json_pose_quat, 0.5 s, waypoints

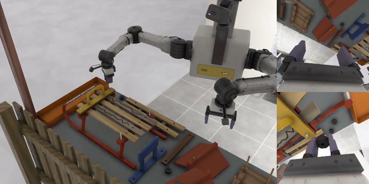R 189 -645 228, 1 0 -100, -74 -67 0, 32. L 599 63 436, 0 0 -100, 0 -100 0, 94. Base. Camera 1547 32 1298, -74 -26 -62, -32 95 -2
{"right": {"position": [0.189, -0.645, 0.228], "rotation": [0.001, -0.914, 0.406, -0.003], "gripper": 0.032}, "left": {"position": [0.599, 0.063, 0.436], "rotation": [0.001, 1.000, 0.000, 0.000], "gripper": 0.094}, "base": [0.000, 0.000, 0.000]}

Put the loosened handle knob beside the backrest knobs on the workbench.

{"right": {"position": [0.110, -0.682, 0.161], "rotation": [0.002, -0.752, 0.659, -0.003], "gripper": 0.023}}
